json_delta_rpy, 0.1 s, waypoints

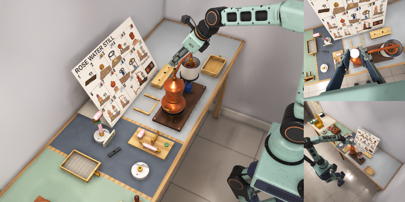R 537 -114 367, 53 -1 -85, -2 -100 0, 29. Base. Camera 154 780 1167, 33 -59 -74, -88 -47 -1

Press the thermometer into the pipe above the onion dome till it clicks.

{"arm": {"position": {"x": -1.4, "y": -0.7, "z": -7.0}, "rotation": {"roll": 0.0, "pitch": -0.3, "yaw": 0.2}, "grip": 0.14}, "base": {"forward": 0.7, "left": -0.4, "turn_left": 0.0}}
